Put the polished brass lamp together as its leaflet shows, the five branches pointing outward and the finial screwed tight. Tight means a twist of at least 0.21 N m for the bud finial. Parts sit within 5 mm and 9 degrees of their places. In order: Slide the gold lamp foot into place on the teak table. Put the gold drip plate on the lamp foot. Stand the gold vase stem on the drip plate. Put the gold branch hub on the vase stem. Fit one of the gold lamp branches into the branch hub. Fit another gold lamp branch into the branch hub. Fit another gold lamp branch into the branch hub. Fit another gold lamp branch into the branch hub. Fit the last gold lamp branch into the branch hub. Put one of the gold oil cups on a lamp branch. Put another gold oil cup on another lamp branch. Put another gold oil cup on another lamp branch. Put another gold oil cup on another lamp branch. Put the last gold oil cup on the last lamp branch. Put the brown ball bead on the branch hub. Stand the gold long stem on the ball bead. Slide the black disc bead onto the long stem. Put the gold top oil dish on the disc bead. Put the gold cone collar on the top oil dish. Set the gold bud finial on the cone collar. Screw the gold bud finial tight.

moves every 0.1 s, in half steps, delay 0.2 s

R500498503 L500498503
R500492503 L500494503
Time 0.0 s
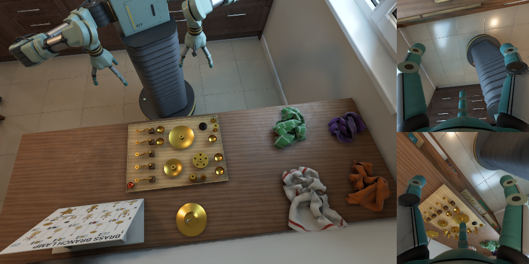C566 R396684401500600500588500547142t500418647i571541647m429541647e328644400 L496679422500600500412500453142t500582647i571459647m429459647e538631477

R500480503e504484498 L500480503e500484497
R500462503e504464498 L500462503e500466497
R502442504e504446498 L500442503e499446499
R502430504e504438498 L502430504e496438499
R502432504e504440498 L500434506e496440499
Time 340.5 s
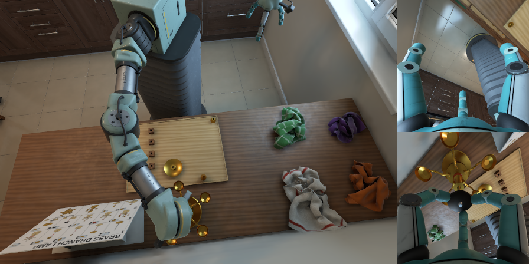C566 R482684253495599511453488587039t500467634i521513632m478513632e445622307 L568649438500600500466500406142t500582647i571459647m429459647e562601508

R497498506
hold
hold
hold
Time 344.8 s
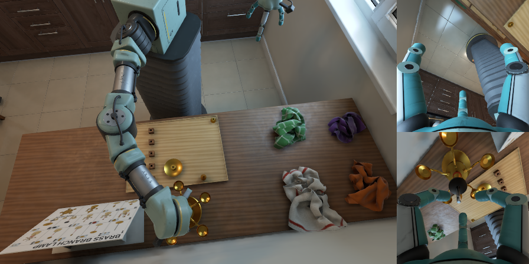C566 R481678256496599510453489587051t500466635i529517635m471517635e440620307 L569649438500600500466500406142t500582647i571459647m429459647e562601508

R462534611494494497500
R461550621496494496500
R460554628496492496500
R460556631494492495500
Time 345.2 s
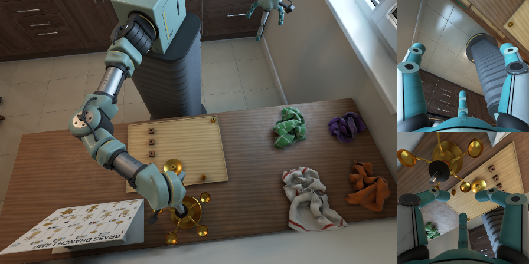C566 R475681272497600506450493586051t500466635i529517635m471517635e419627308 L568649438500600500466500406142t500582647i571459647m429459647e562601508

R458560630493492496500e412566534
R459562625493494496500e424568536
R463572612494494497500e438552533
R471580592497494497500e455532526
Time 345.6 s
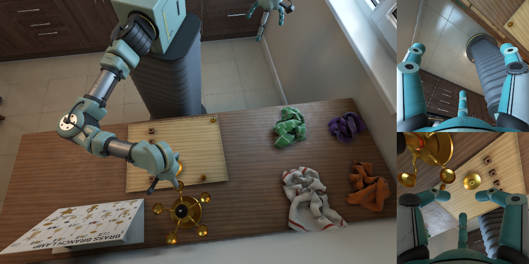C566 R469691292499600502446498584051t500466635i529517635m471517635e403639314 L568649438500600500466500406142t500582647i571459647m429459647e562601508

R478590569e468510517
R485592546e486494506
R491592527e500482497
R495590514e512474489
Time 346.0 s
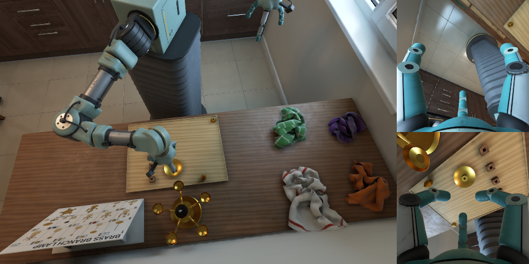C566 R465706304499600500444500583051t500466635i529517635m471517635e396643318 L568649438500600500466500406142t500582647i571459647m429459647e562601508

R497588506499500499500e523468483
R497586503e534472480
R497586503e543474477
R497586503e553478475
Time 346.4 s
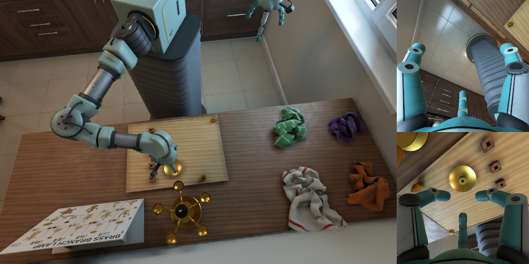C566 R465721306499600500444500583051t500466635i529517635m471517635e399638316 L568649438500600500466500406142t500582647i571459647m429459647e562601508

R497584503e558482472
R499580504
R499566504
R499550504
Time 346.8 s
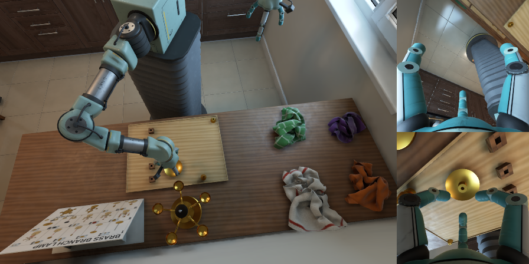C566 R465735306499600500444500583051t500466635i529517635m471517635e407635312 L568649438500600500466500406142t500582647i571459647m429459647e562601508

R499532501
hold
hold
hold
